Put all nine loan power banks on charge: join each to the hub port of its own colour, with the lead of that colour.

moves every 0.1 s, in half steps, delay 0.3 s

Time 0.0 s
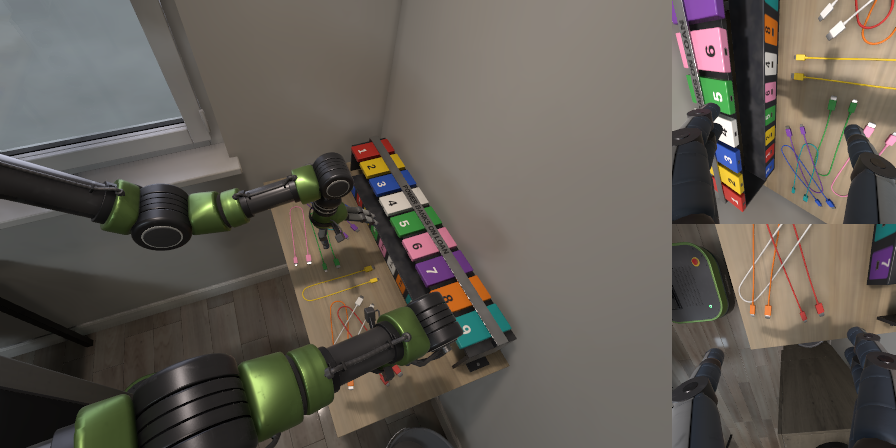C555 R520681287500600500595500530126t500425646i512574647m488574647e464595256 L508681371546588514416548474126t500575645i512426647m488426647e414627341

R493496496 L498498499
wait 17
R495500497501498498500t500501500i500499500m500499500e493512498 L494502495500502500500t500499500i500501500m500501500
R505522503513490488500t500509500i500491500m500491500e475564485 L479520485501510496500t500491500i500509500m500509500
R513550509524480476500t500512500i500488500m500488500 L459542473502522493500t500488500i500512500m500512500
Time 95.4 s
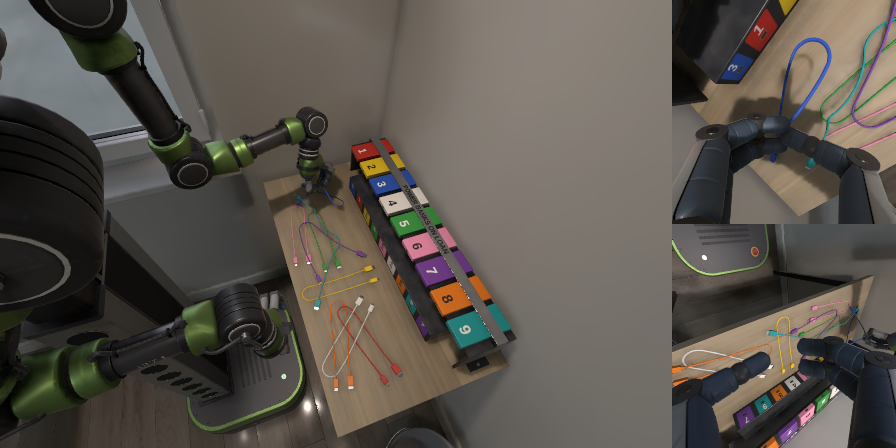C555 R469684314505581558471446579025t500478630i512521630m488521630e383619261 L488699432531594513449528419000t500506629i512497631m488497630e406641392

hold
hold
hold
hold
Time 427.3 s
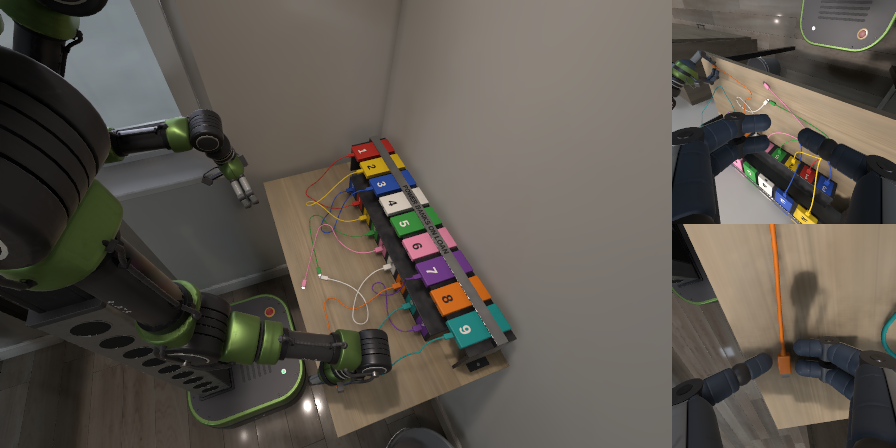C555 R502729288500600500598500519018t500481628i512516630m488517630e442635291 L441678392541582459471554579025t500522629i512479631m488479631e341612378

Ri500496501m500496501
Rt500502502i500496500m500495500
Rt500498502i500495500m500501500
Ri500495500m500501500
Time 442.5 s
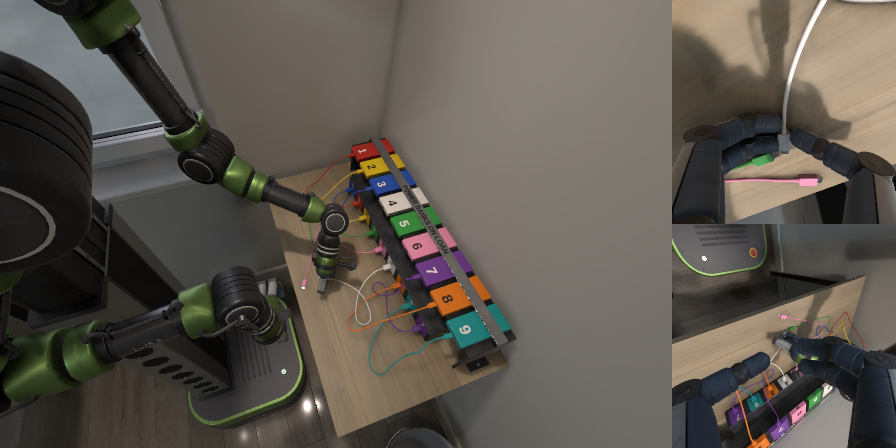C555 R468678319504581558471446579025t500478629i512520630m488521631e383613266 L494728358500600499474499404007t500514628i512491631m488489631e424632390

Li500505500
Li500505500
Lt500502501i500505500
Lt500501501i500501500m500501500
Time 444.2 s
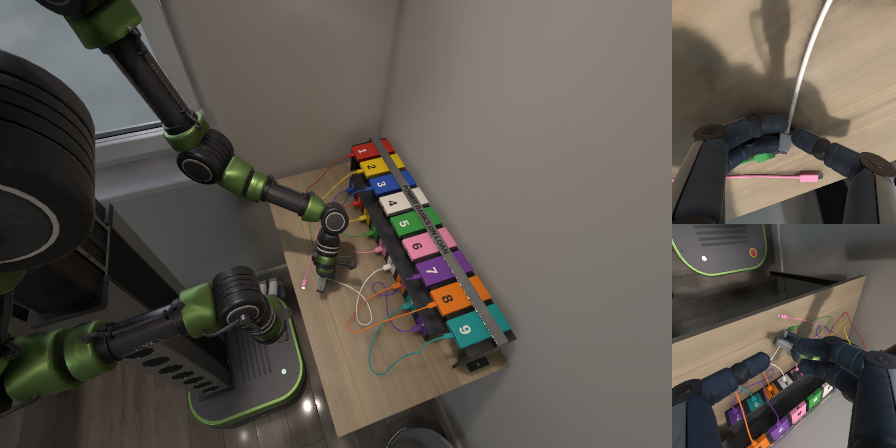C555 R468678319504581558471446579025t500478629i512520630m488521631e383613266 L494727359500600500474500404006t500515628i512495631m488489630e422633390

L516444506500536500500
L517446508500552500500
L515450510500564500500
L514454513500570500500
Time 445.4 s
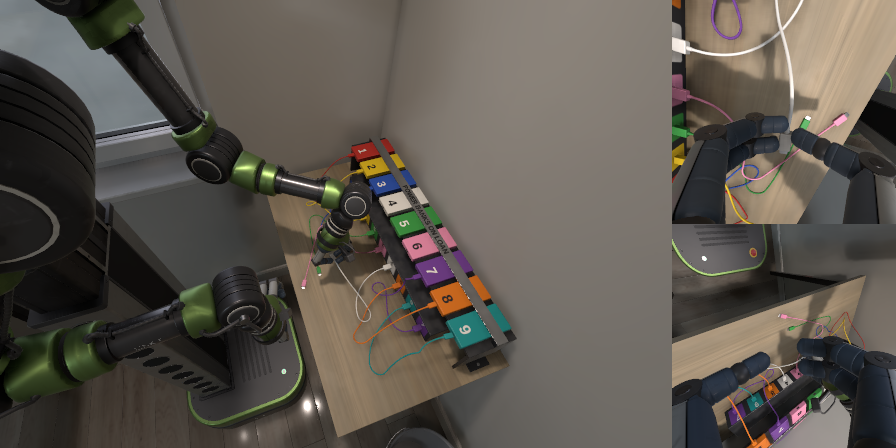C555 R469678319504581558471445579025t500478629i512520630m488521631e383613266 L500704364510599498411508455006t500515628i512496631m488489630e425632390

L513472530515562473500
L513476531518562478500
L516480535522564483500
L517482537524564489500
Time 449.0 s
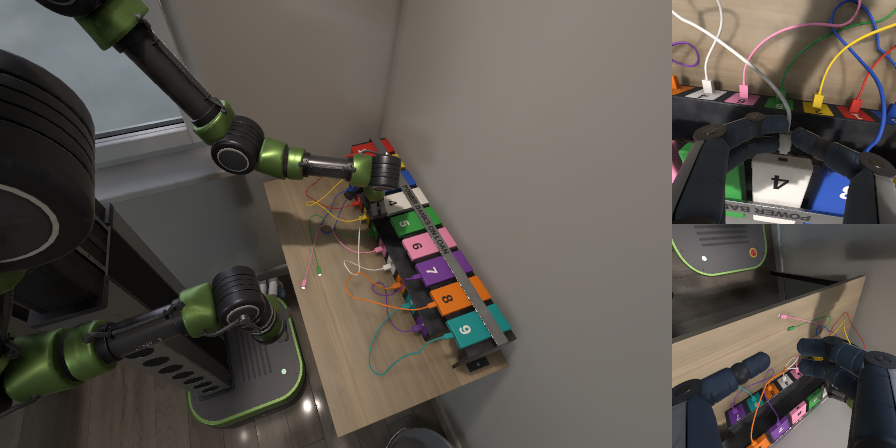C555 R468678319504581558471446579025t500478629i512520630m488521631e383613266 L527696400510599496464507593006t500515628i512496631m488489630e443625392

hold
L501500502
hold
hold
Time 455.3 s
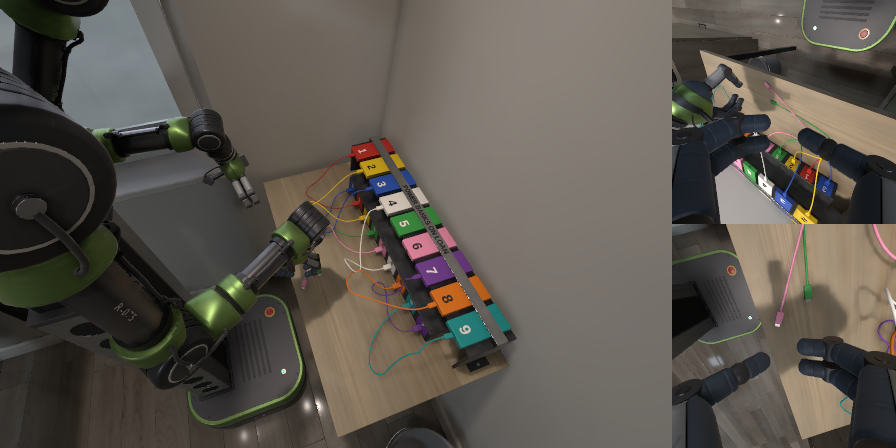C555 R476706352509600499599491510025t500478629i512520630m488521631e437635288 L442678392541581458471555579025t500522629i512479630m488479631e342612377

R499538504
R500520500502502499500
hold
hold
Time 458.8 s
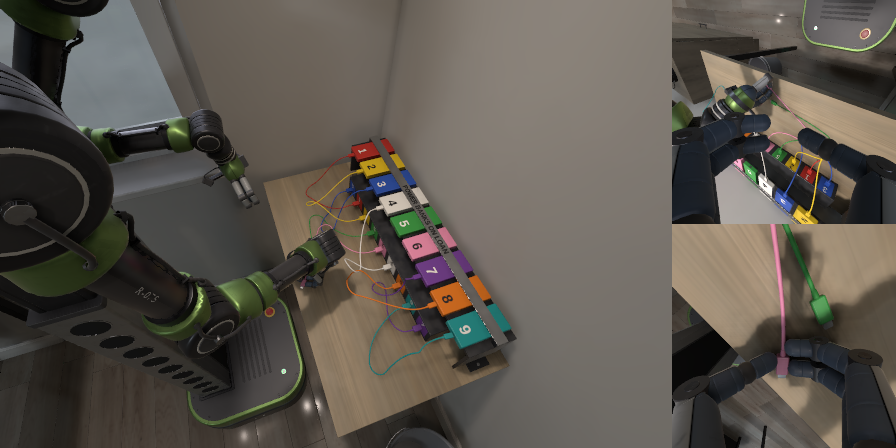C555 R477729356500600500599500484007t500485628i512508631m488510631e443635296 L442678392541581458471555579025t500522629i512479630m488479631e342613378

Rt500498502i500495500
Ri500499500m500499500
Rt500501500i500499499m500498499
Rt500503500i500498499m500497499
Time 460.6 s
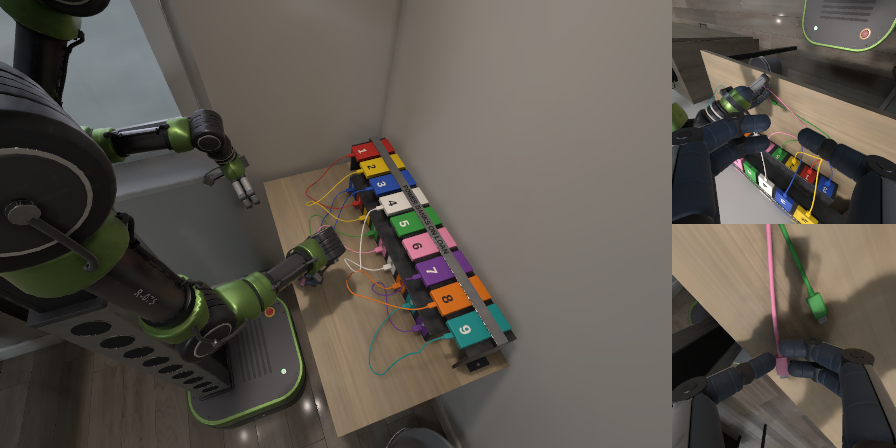C555 R477724356500600500599500484006t500484628i512504631m488510630e441635294 L442678392541581458471555579025t500522629i512479630m488479631e342613377

R523430514513440486500
R524432512522442475500
R525436507526444467500
R527438507525444465500
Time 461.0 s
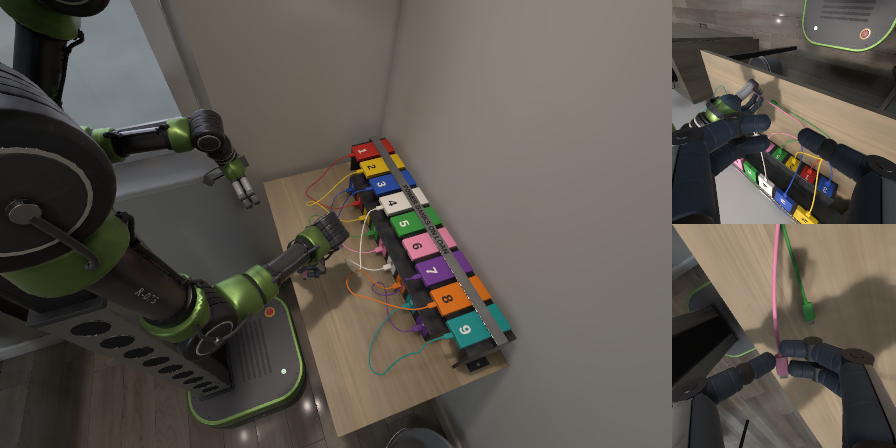C555 R480713359501600502600499508006t500484628i512504631m488510630e442635295 L442678392541581458471555578025t500522629i512479630m488479631e342613377

R531442506521442465500
R535448506515440464500
R542452507508438464500
R545454505502436466500
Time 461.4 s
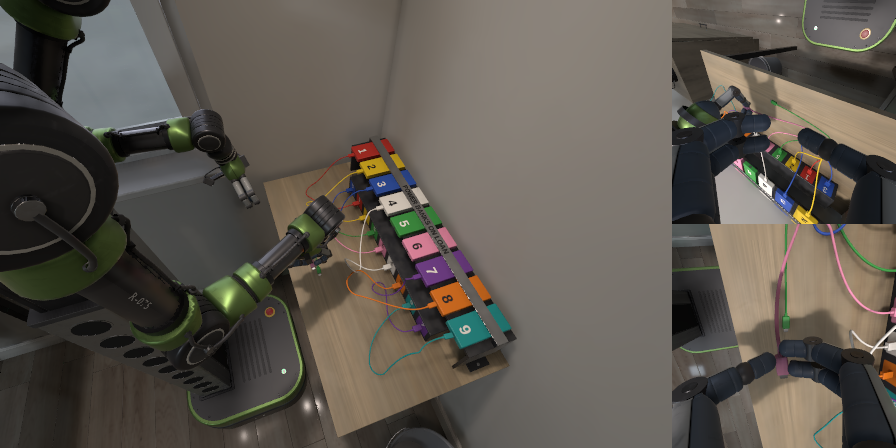C555 R485701361516597520589477540006t500484628i512504631m488510630e437635289 L442678392541581458471555578025t500522629i512479630m488479631e342613377

R549458504495436468500
R555462503489436470500
R563470500482436474500
R570476498475436478500
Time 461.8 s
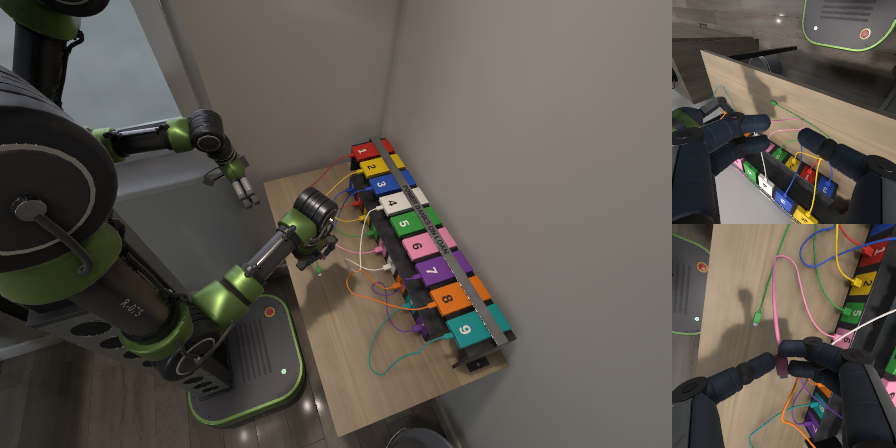C555 R492693362526591533561458567006t500484628i512504631m488510630e436635288 L442678392541581458471555578025t500522629i512479630m488479631e342613377

R577484494467438487500
R583492492463440494500
R588500493457444504500
R589508492456448513500
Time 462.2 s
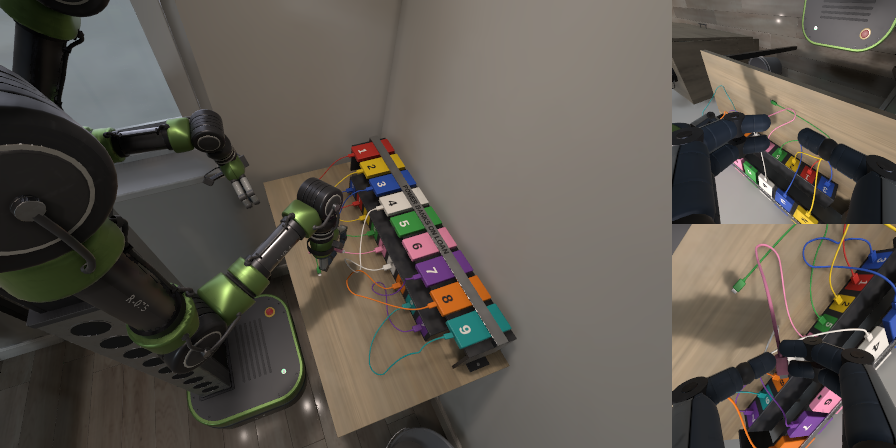C555 R504687362526591533523461589006t500484628i512504631m488510630e441635293 L442678392541581458471555579025t500522629i512479630m488479631e342613377

R592520494455454524500
R591528496457460529500t500503499
R586532502471466523500
R579532508487474512500
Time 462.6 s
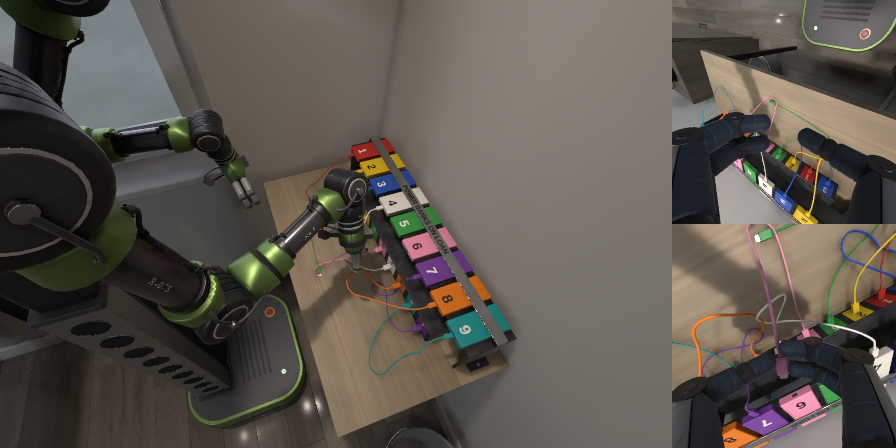C555 R519688361514598517491485598006t500484628i512504631m488510630e454632307 L442678392541581458471555579025t500522629i512479630m488479631e342613378

R566530512499482502500m500497499
R550522513502488499500
R528512509
hold
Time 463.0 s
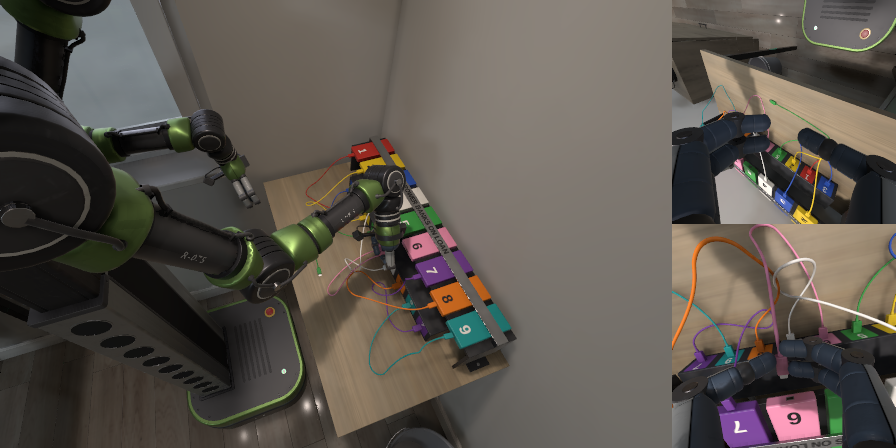C555 R534694361499600502473498596006t500484628i512504631m488510630e469626319 L442679392541581458471555578025t500522629i512479630m488479631e342613378

hold
hold
hold
hold
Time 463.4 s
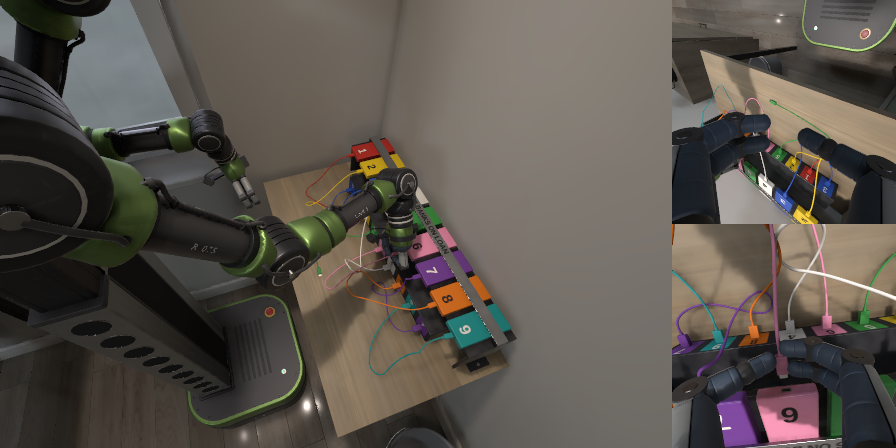C555 R539696363499600502469498595006t500484628i512504631m488510630e472624321 L442678392541581458471555578025t500522629i512479630m488479631e342613377

hold
R497498497
hold
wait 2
R505496503502498499500
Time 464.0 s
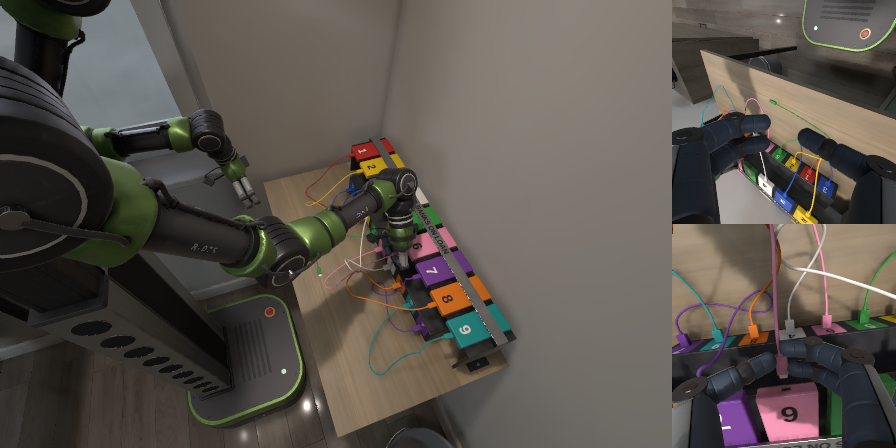C555 R539696363499600502469497595006t500484628i512504631m488510630e471624321 L442679392541581458471555578025t500522629i512479630m488479631e342613377

R512496505502498501500
R514496506502498501500
R511496503
R507498502
R507498502
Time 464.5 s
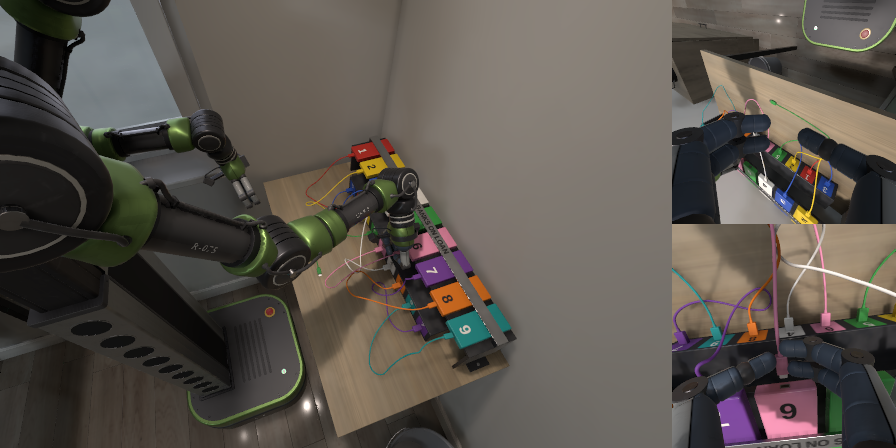C555 R541696364499600504468496595006t500484628i512504631m488510630e473623322 L442678392541581458471555578025t500522629i512479630m488479631e342613378

R507500502
R507502502
R506502500
hold
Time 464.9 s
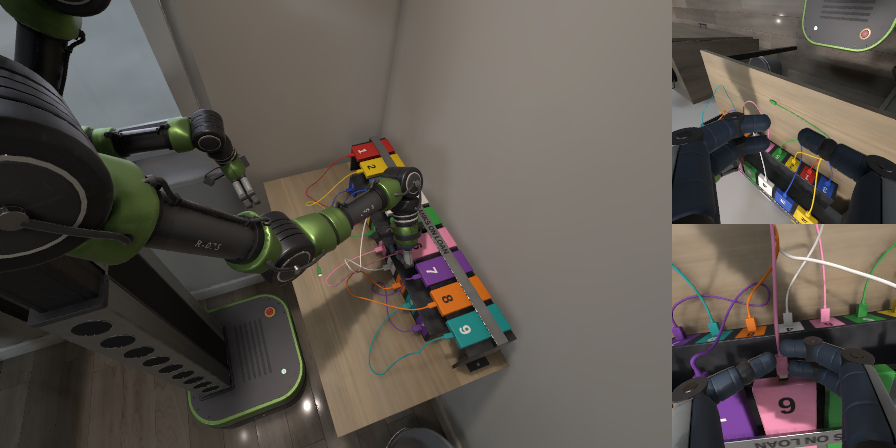C555 R543696364499600504468496595006t500484628i512504631m488510630e474622323 L442678392541581458471555578025t500522629i512479630m488479631e342613377

hold
R502498499
hold
hold
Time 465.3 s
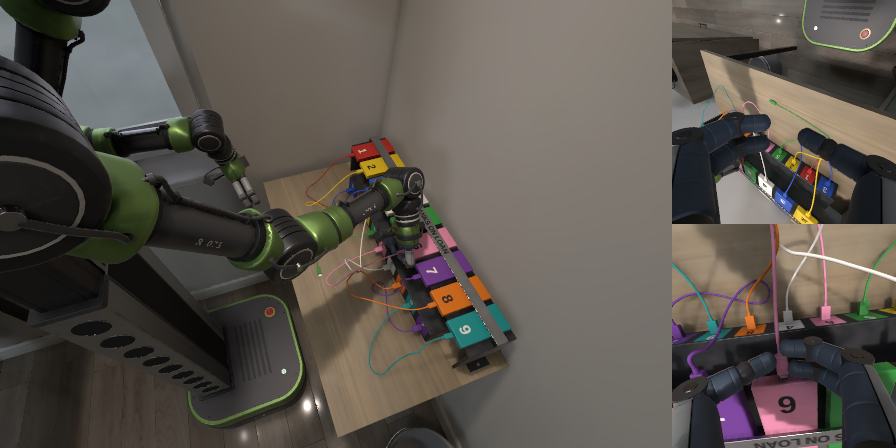C555 R543696364499600504468496595006t500484628i512504631m488510630e475621323 L442678392541581458471555578025t500522629i512479630m488479631e342613377

R504498501
R507498502
R509498502501500498500
R509498503502500493500
R509496503507500481500
R512494505513498467500
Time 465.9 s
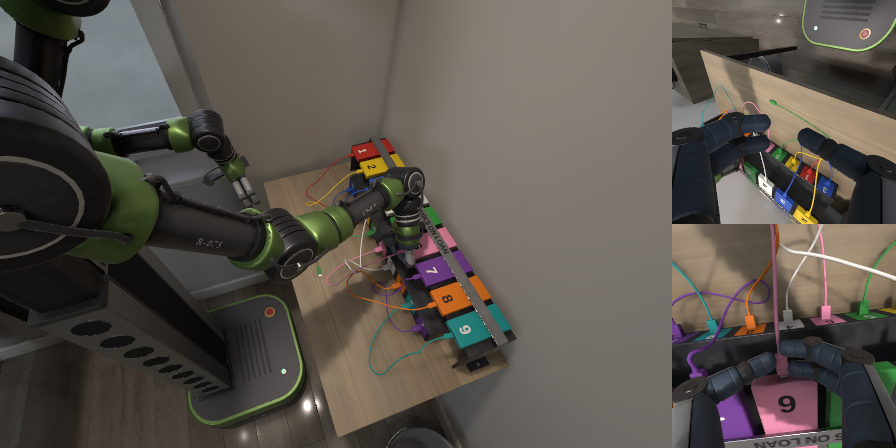C555 R544696364499600504468496595006t500484628i512504630m488510630e476621323 L442678392541581458471555578025t500522629i512479630m488479631e342613377

R511494503517494458500
R514492504518490455500
R514492506516488462500
R517492508513488473500
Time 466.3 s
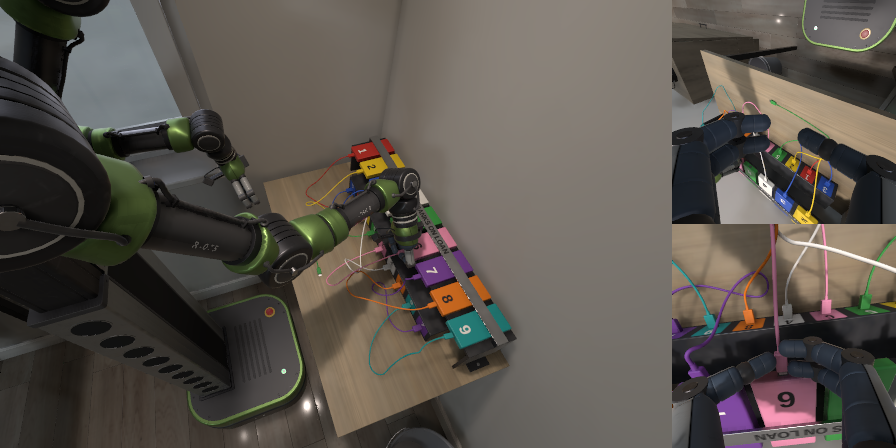C555 R545696365511599508467496594006t500484628i512504630m488510630e469626319 L442678392541581458471555578025t500522629i512479630m488479631e342613377

R519494509508492485500
R521494508504496493500
R522494510
hold
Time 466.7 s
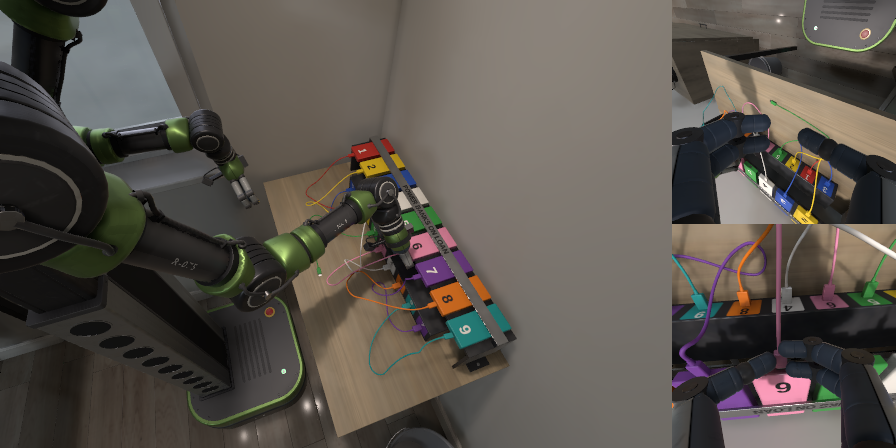C555 R545696365529594517460496592005t500484628i512504629m488508630e461630312 L441678392541581458471555579025t500522629i512479630m488479631e342613377

hold
hold
R509494503
R502494501t500502500i500498501
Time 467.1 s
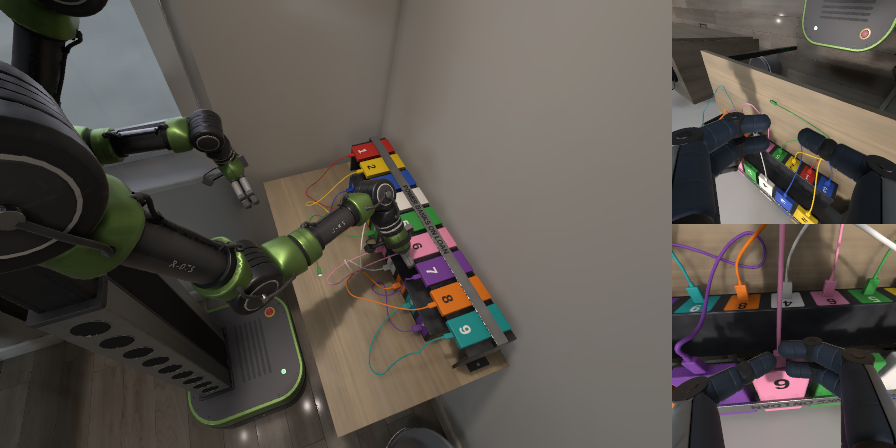C555 R546696365530594518459496591005t500484628i512504629m488508629e461630312 L442678392541581458471555579025t500522629i512479630m488479631e342613377

R498496501t500501500i500502501m500502500
R498496501t500500501i500508501m500505501
R498498499t500496501i500514501m500511501
Rt500496501i500515501
Rt500495500i500513501
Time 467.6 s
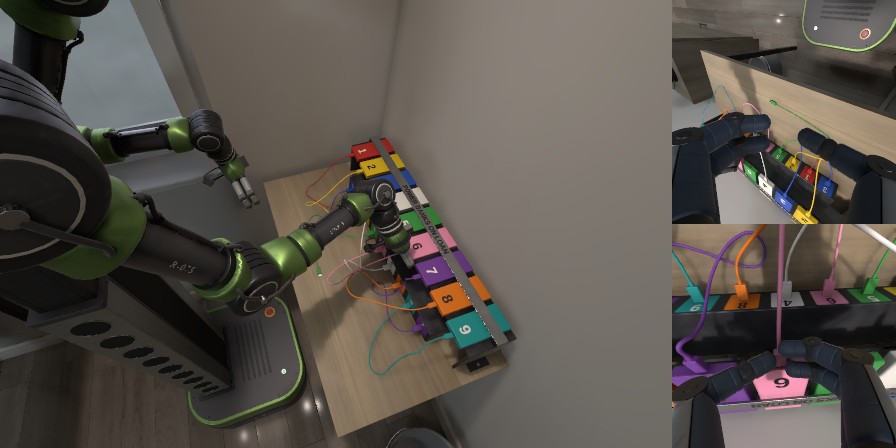C555 R546695365531593519459496591005t500484629i512504630m488509629e460630312 L442678392541581458471555579025t500522629i512479630m488479631e342613378

Rt500498500i500506500
Ri500502500
R498496499499500502500i500499500
R498486499493502511500
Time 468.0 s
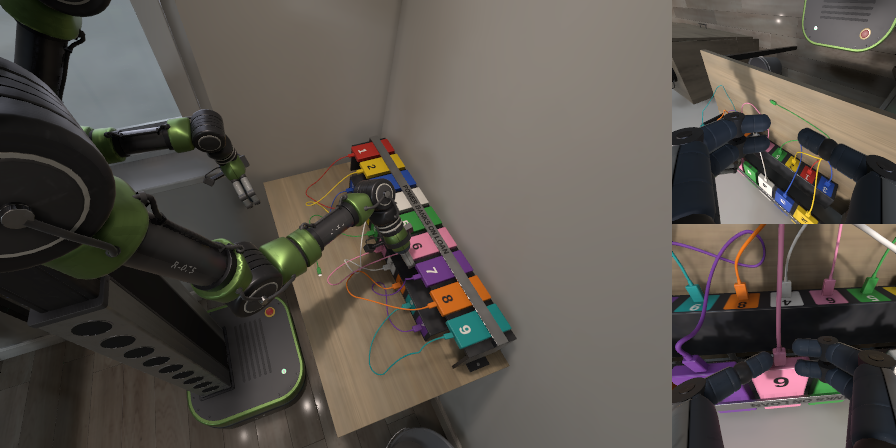C555 R546695365531593519459495591022t500480630i512519630m488518630e460630311 L442679392541581458471555578025t500522629i512479630m488479631e342613377

R498472501486506523500t500499500i500501500m500502500
R498458501479510535500i500501500
R498454501477512542500
R498464499482508532500
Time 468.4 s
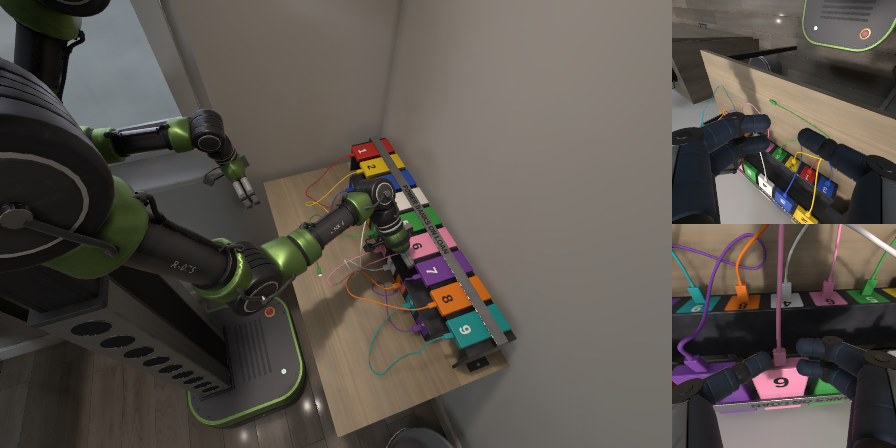C555 R545694365528595516460496591023t500479629i512519630m488519631e462629314 L442678392541581458471555579025t500522629i512479630m488479631e342613378

R498480499491504517500
hold
hold
hold
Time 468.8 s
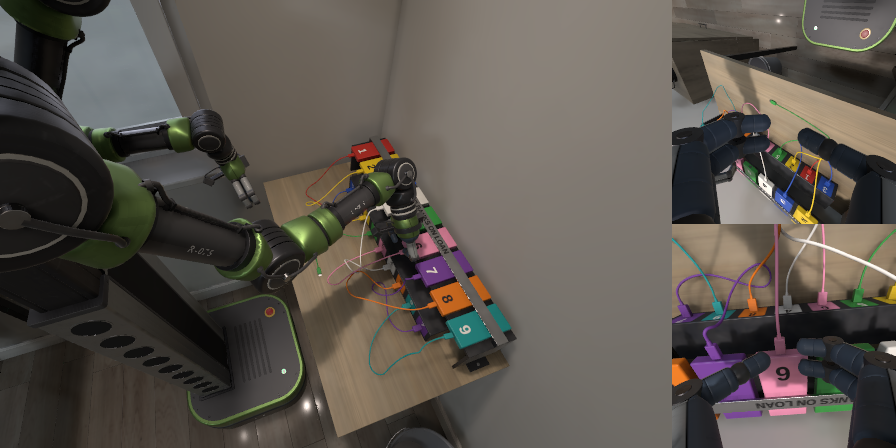C555 R545688365508600504466499594025t500478630i512520631m488521631e471624321 L442679392541581458471555578025t500522629i512479630m488479631e342613378

R474496495
R450494494500504500500
R424494491502518499500
R412496491505536496500
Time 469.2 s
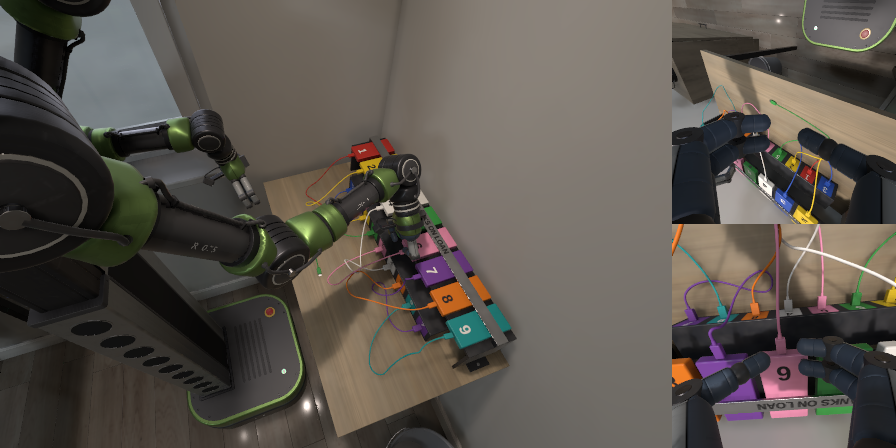C555 R544687365507600503466500594025t500478630i512520631m488521631e471624321 L442678392541581458471555579025t500522629i512479630m488479631e342613377

R403500495518544491500
R398504501532544482500
R401508504541546482500
R409510508542550486500
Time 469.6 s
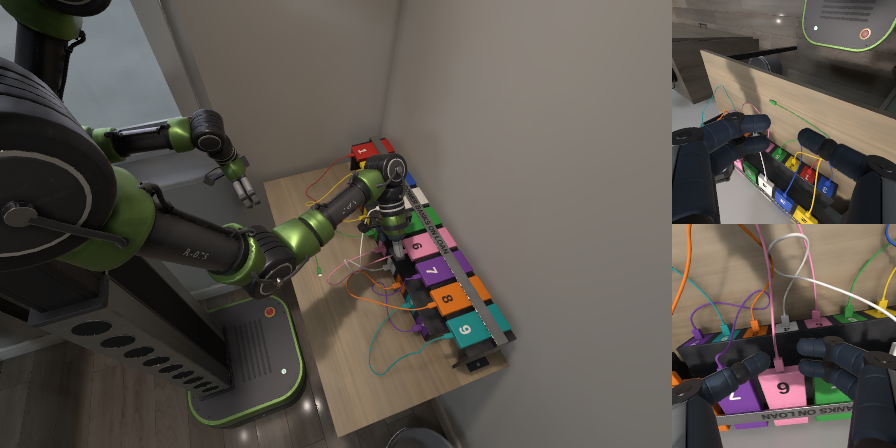C555 R532686364509600504479498598025t500478630i512520631m488521631e462629315 L442679392541581458471555578025t500522629i512479630m488479631e342613377

R419512509541554496500
R426516511537556504500
R433520512533558511500
R436524510525560515500
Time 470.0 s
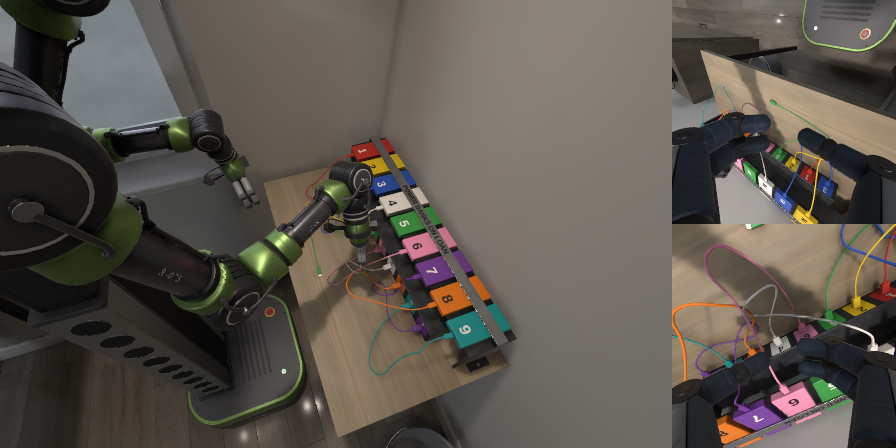C555 R515688366523595522506476597025t500478630i512520631m488521631e448634302 L442678392541581458471555578025t500522629i512479630m488479631e342613377

R442528509518562520500
R445534504514562525500
R449540503506562527500
R452546500501562531500
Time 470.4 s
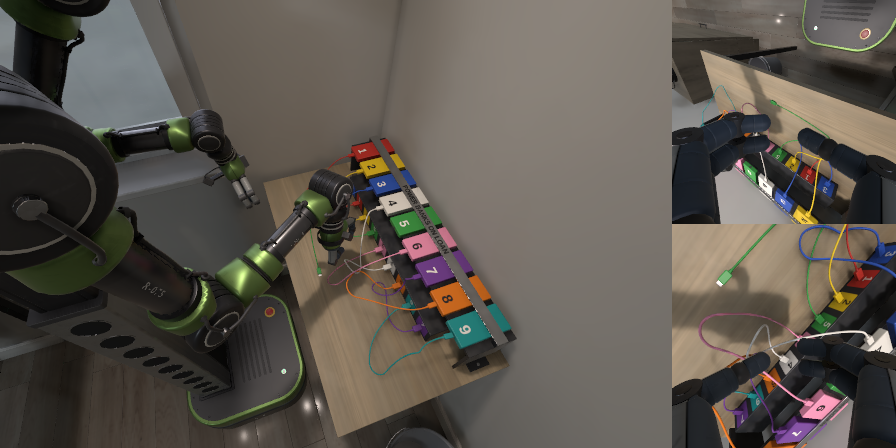C555 R503691368527591530541461582025t500478630i512520631m488521631e443635297 L442678392541581458471555578025t500522629i512479630m488479631e342613377

R458554498491560532500
R461560495485556534500
R467566495477552536500
R471568494473546537500
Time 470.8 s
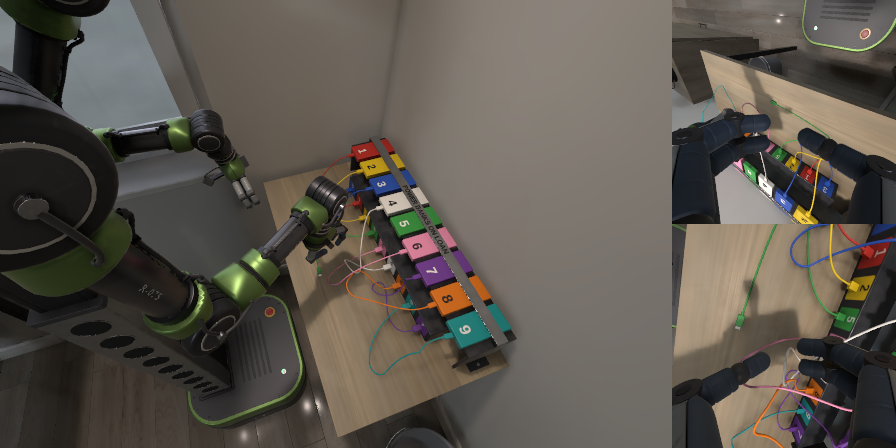C555 R494699368522595524574468559025t500478630i512520631m488521631e444635297 L442678392541581458471555579025t500522629i512479630m488479631e342613378

R480564495477536530500
R488556495485524519500
R494536495492514509500
R496516495
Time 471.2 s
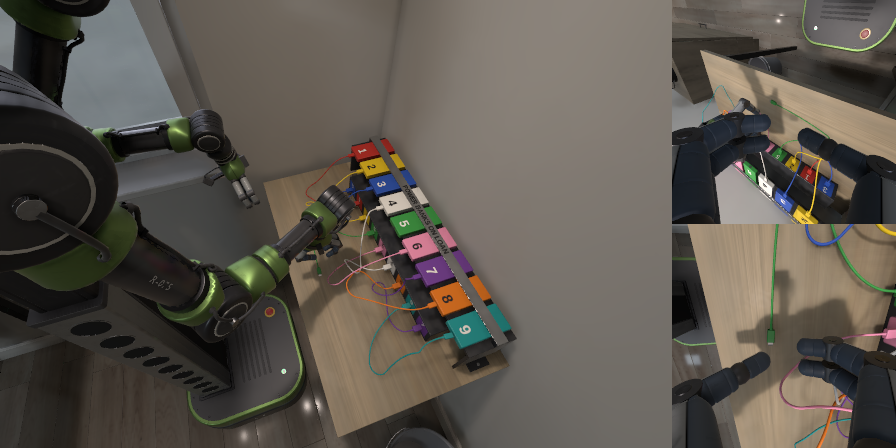C555 R488711367506600505593493535025t500478630i512520631m488521631e450633306 L442678392541581458471555579025t500522629i512479630m488479631e342613378

R497504497
hold
hold
hold
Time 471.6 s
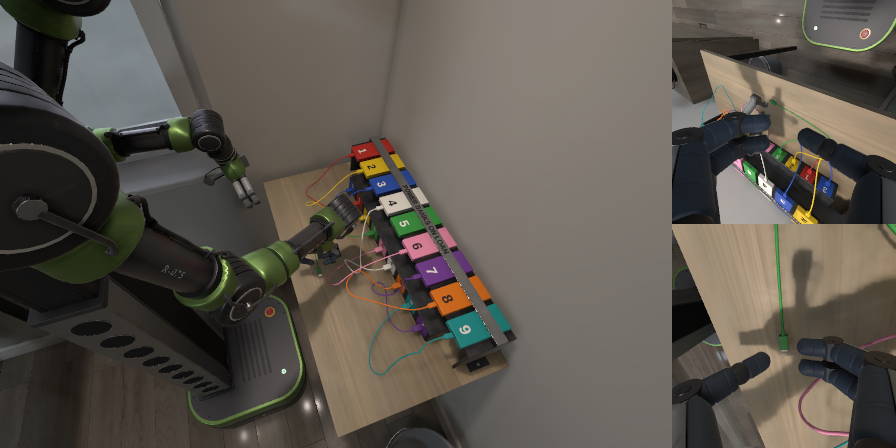C555 R487717367500600500596500527025t500478630i512520631m488521631e452633308 L442678392541581458471555578025t500522629i512479630m488479631e342613378

hold
R502500499
hold
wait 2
R500512500
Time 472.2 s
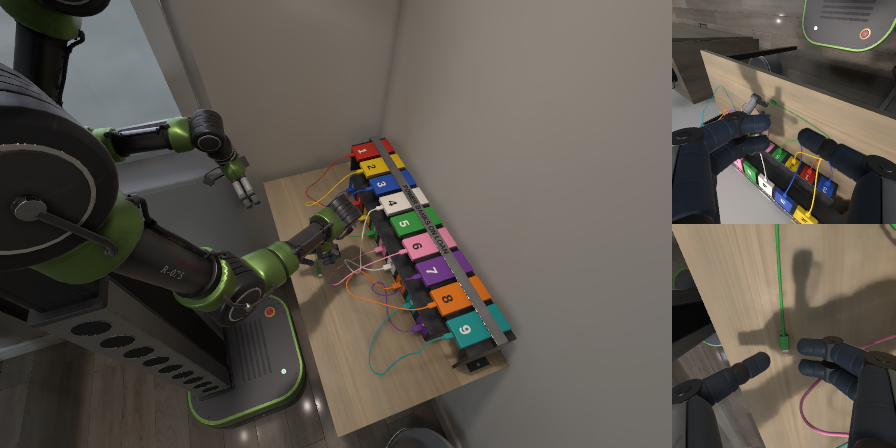C555 R487717367500600500596500527025t500478630i512520631m488521631e453633308 L442678392541581458471555578025t500522629i512479630m488479631e342613378

R500528500500502500500
R500538500
R500540500
R500538500500502500500
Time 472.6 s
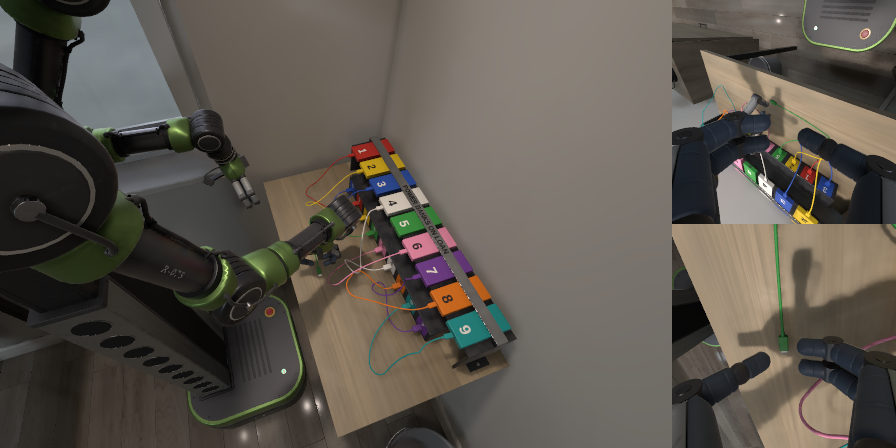C555 R487719367500600500596500527025t500478630i512520631m488521631e453632309 L442678392541581458471555578025t500522629i512479630m488479631e342613378

R500536500
R499530498
R499526498
R499516498
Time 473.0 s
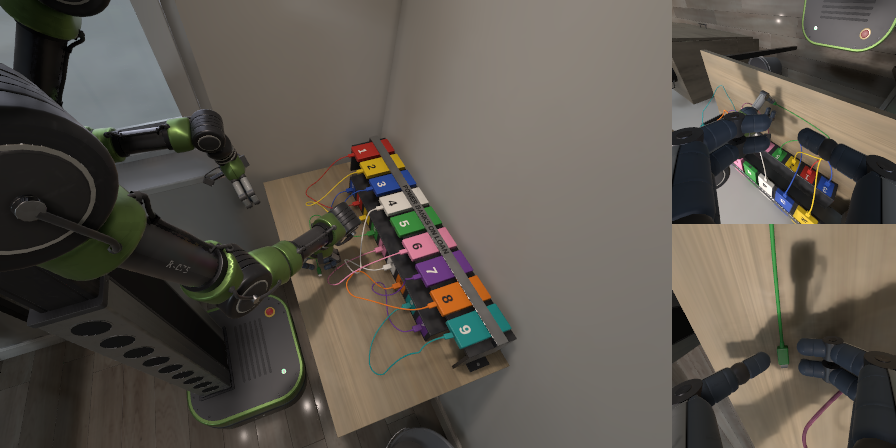C555 R487726367500600500597500526025t500478630i512520631m488521631e456631312 L442678392541581458471555578025t500522629i512479630m488479631e342613378

Rt500504501i500496500m500496500
Rt500503501i500495500m500495500
hold
Rt500503501i500495500m500495500
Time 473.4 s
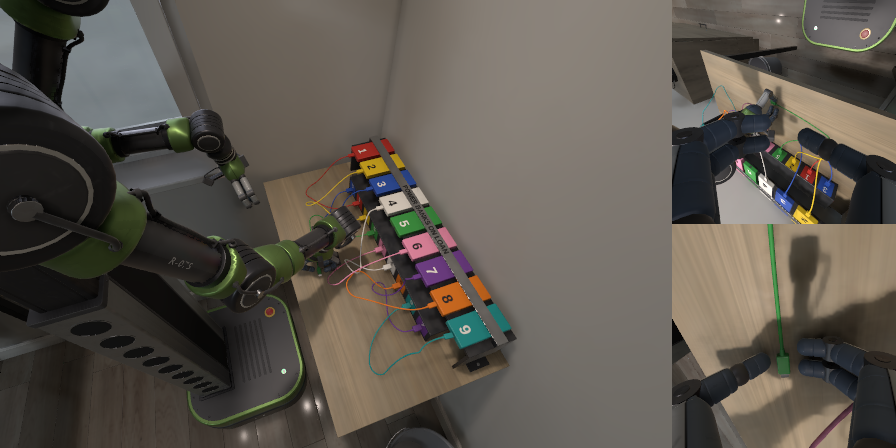C555 R487729367500600500597500526024t500479628i512520630m488520630e457631313 L442678392541581458471555579025t500522629i512479630m488479631e342613378

Ri500495500m500495500
hold
Rt500503502i500496501m500496501
Ri500496501m500496501
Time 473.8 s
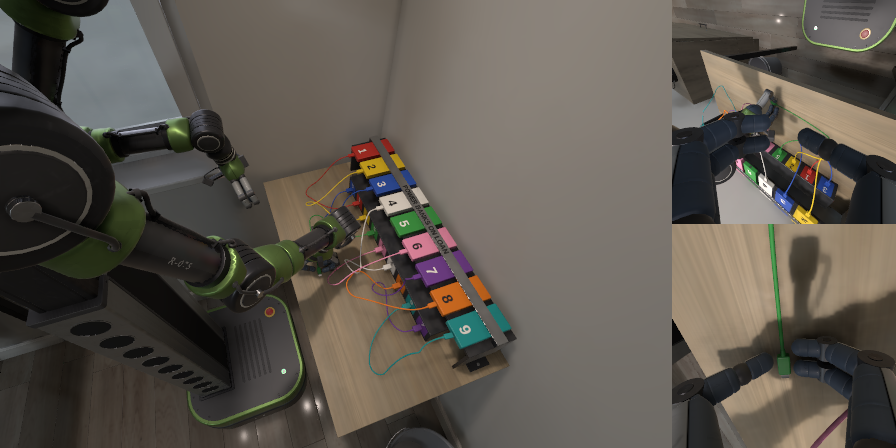C555 R487729367500600500597500526014t500483628i512514630m488514630e457631313 L442678392541581458471555579025t500522629i512479630m488479631e342613377

Ri500496501m500496501
Rt500498501i500495500m500501500
R499508498500500500500i500495500m500501500
Rt500498501i500495500
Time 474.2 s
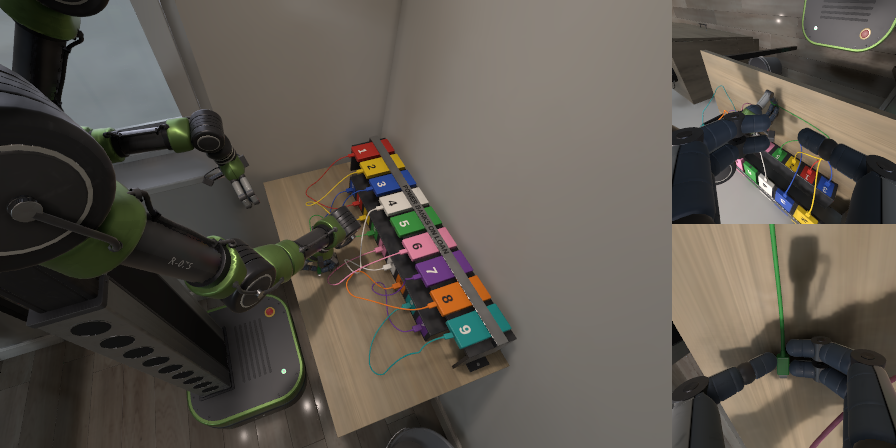C555 R487729367500600500597500526008t500485628i512510631m488511631e457631313 L442678392541581458471555579025t500522629i512479630m488479631e342613378

R499508496t500498502i500495500
Rt500498502i500495500
Ri500495500
Rt500499501i500499500m500499500
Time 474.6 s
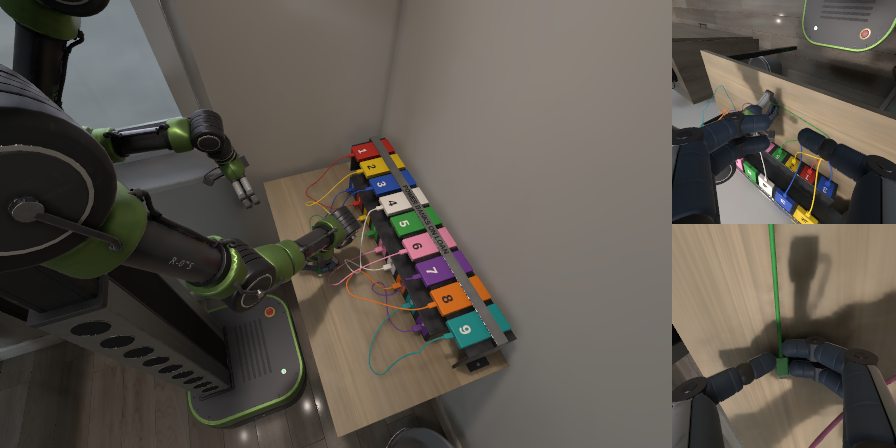C555 R487729367500600500597500526007t500484628i512505630m488511630e457631313 L442678392541581458471555579025t500522629i512479630m488479631e342613378

Rt500501500i500499499m500498499
Rt500503500i500498499m500497499
Ri500498499
hold
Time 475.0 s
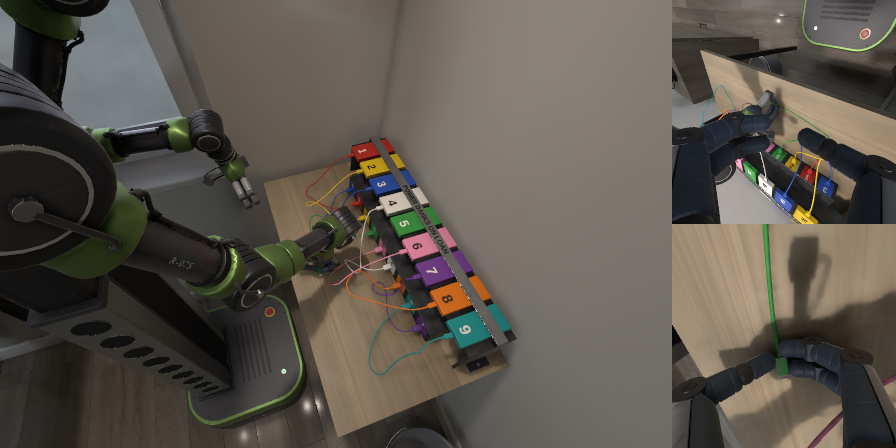C555 R487729367500600500597500526007t500484628i512504630m488511630e457631313 L442678392541581458471555578025t500522629i512479630m488479631e342613378

Rt500502500
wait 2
R499500496
R499494496
R499488496
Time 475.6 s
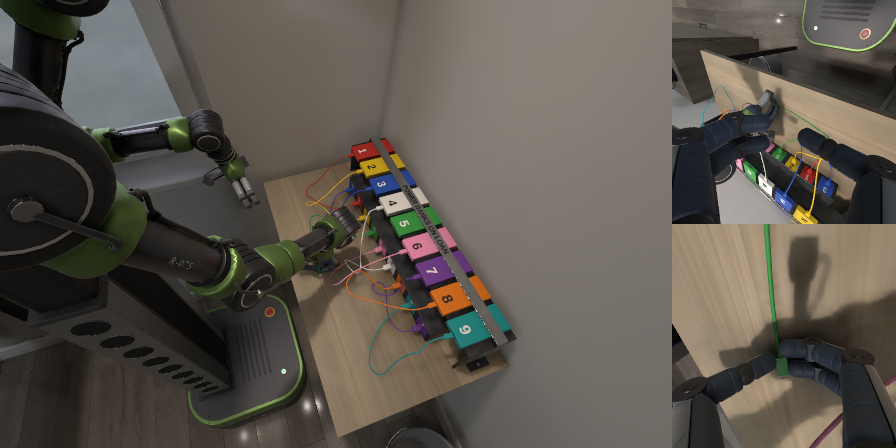C555 R487729367500600500597500526006t500484627i512504630m488510630e457631313 L442678392541581458471555578025t500522629i512479630m488479631e342613377

R499480498
R498476501t500503499i500497498m500497499
R498470499
R495458497500494500500
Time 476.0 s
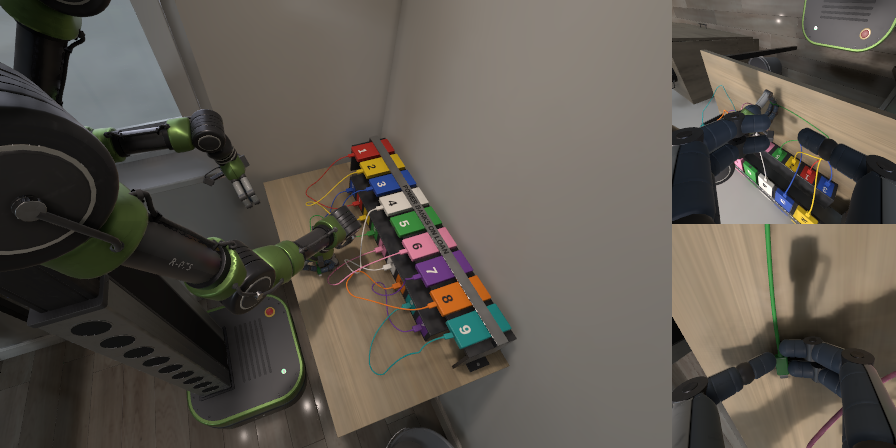C555 R487727367500600500597500526006t500484628i512504631m488510630e456631312 L442678392541581458471555578025t500522629i512479630m488479631e342613377

R494444493502484499500
R494432493513472488500
R493424492525460478500
R496420493531450470500
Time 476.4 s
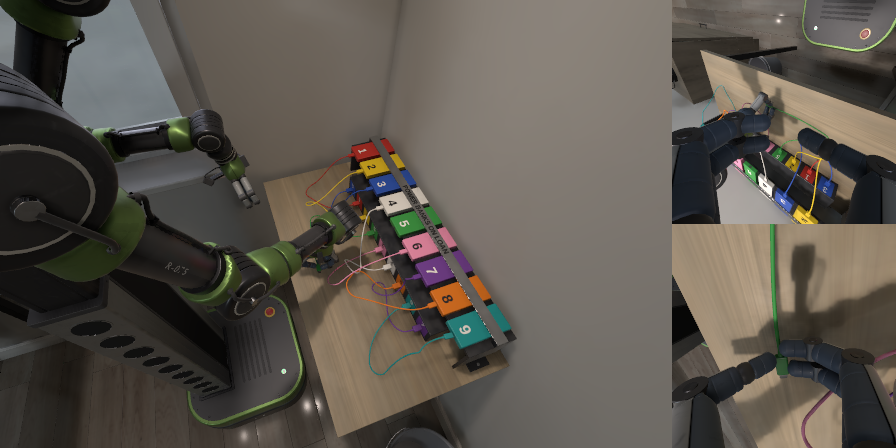C555 R487720367500600500596500529006t500484628i512504631m488510630e453632309 L442678392541581458471555578025t500522629i512479630m488479631e342613377

R500418494530444466500
R509422495525440464500
R516426499518438463500
R526430505511436466500
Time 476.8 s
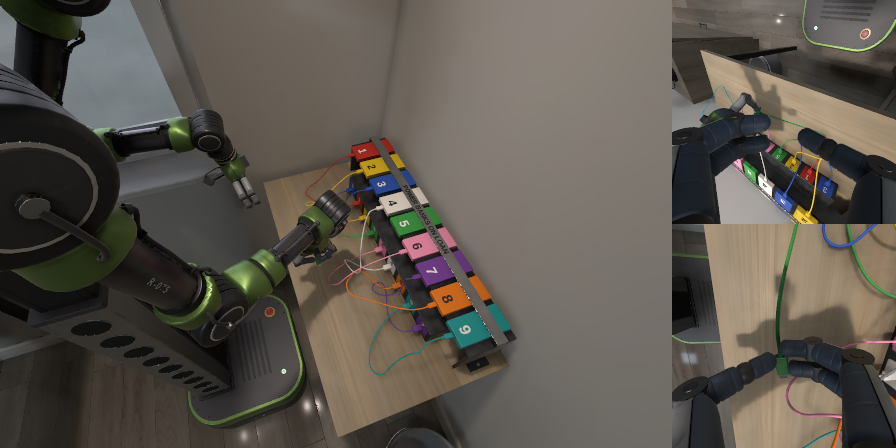C555 R486706366513597518583479552006t500484628i512504631m488510630e443635297 L442678392541581458471555578025t500522629i512479630m488479631e342613377

R536436510505434467500
R550446514495434470500
R562458519486434473500
R574472526477434478500
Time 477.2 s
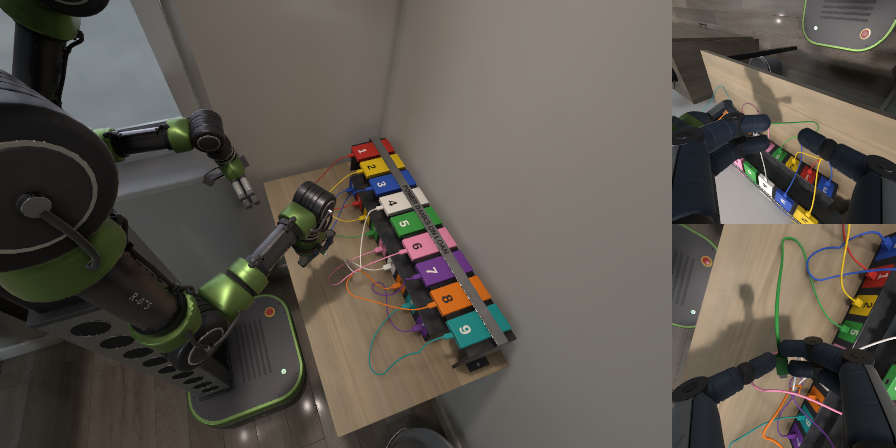C555 R491694367523591534551459576006t500484628i512504631m488510630e438635290 L442678392541581458471555578025t500522629i512479630m488479631e342613377

R583486528469436486500
R591498532462438497500
R593508533456444507500
R592518536451452519500
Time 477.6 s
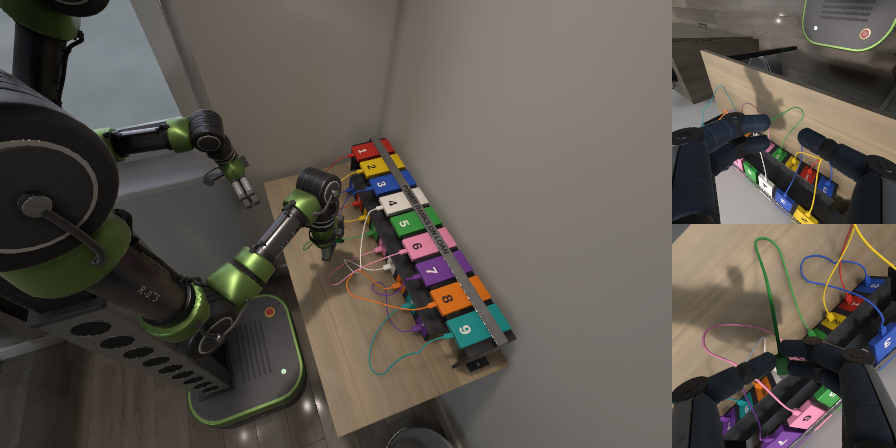C555 R503688371522592533510465593006t500484628i512504631m488510630e444635299 L442678392541581458471555579025t500522629i512479630m488479631e342613378

R585524535451462525500
R580528533464470521500
R573530529481476514500
R561528522495482506500
